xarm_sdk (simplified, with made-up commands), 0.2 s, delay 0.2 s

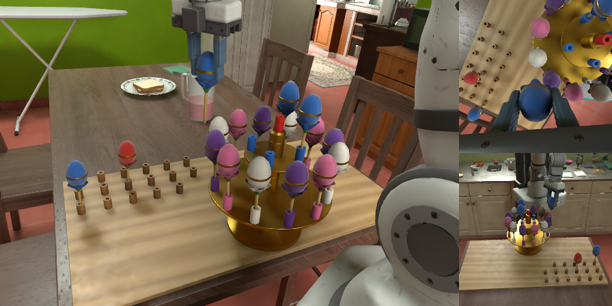R 500 -142 359, 2 -10 -99, -98 -17 0, 39. Base. Camera 77 297 535, 55 -68 -49, -75 -66 7
arm.set_servo_cartesian([500.3, -142.3, 359.0, -179.8, -5.9, -80.1])
arm.set_gripper_position(300)
base.move(0.0, 0.0, 0.0)

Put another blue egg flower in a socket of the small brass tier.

arm.set_servo_cartesian([431.0, -166.3, 372.6, -180.1, -6.0, -80.1])
arm.set_gripper_position(270)
base.move(0.2, 0.0, 0.0)
